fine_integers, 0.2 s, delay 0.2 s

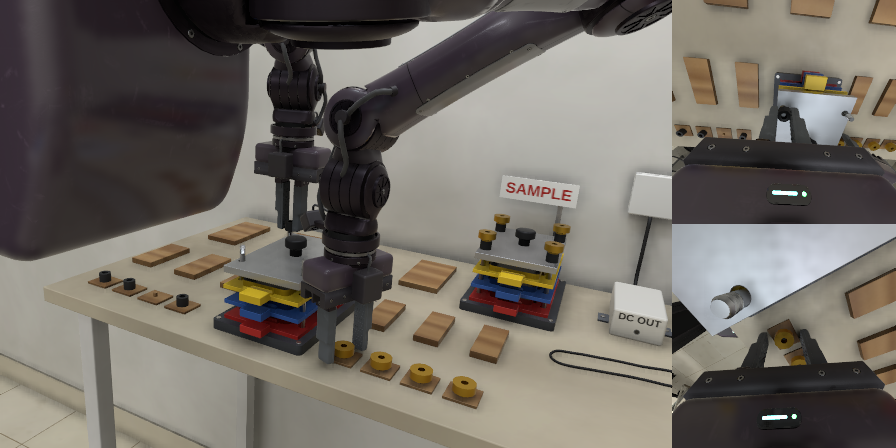R 353 -116 18, 0 0 -100, 93 -38 0, 46. L 490 54 121, 0 0 -100, 1 -100 0, 17. Base. Camera -201 -371 354, 86 43 -28, 46 -89 6
35338,-11580,1813,26067,17502,35,4624,48983,5408,12132,31399,94,38,1692,0,0,0

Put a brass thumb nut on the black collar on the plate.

35350,-11601,1752,26074,17502,27,4624,48982,5441,10792,31397,95,44,3,17,1,1
